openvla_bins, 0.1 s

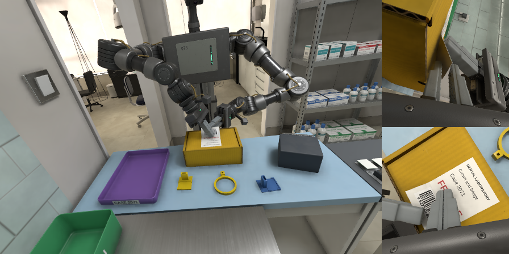R 80 28 683, 58 78 23, -37 50 -78, 0. L 85 2 719, -68 50 -53, -15 -81 -57, 12. Base. Camera 464, -14 -86 -49

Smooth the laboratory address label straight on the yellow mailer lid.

128 128 129 128 128 128 11 131 126 129 128 128 128 28 128 128 128
